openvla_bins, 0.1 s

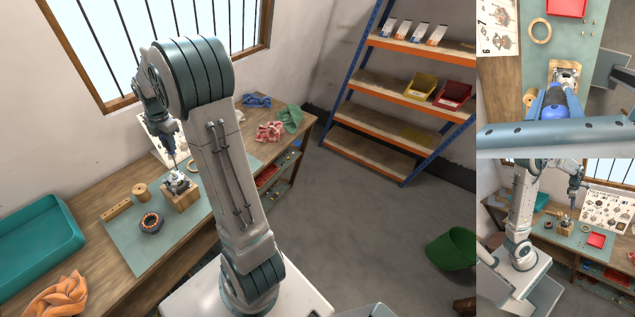R -253 -48 714, 1 69 73, 85 38 -37, 31. Base. Camera 781, 0 -68 -73

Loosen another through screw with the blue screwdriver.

128 127 126 127 122 124 0 128 128 128
